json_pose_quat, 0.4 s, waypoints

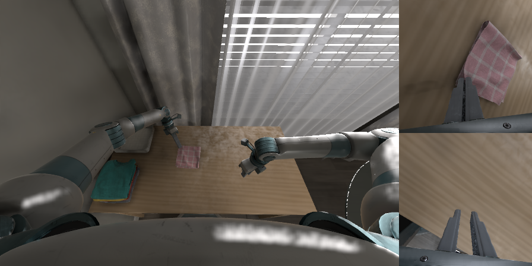R 355 -240 913, 0 0 -100, 42 -91 0, 20. L 590 137 785, -39 -32 -87, -71 -50 50, 2. Base. Head 0 54. Camera 129 -1 1592, 58 0 -82, 0 -100 0
{"right": {"position": [0.355, -0.240, 0.913], "rotation": [0.000, -0.976, -0.216, 0.002], "gripper": 0.020}, "left": {"position": [0.590, 0.137, 0.785], "rotation": [0.238, 0.859, -0.441, -0.103], "gripper": 0.002}, "base": [0.000, 0.000, 0.000], "head": [-0.002, 0.951]}

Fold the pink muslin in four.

{"right": {"position": [0.355, -0.241, 0.913]}, "left": {"position": [0.590, 0.138, 0.786], "rotation": [0.237, 0.859, -0.442, -0.103], "gripper": 0.012}}
